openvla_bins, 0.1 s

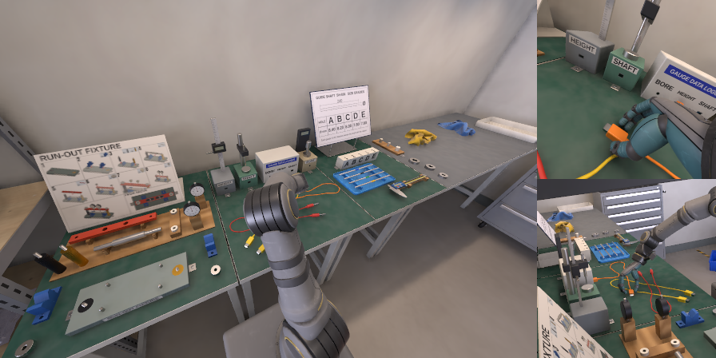R 5 97 805, -33 78 53, -24 -61 76, 27, tips 13 19 104, 20 59 106, 6 60 105. Base. Camera 595, 0 -78 -63

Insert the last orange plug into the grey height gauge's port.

129 129 128 128 128 128 88 128 128 128 128 128 128 128 128 128 128 128 128
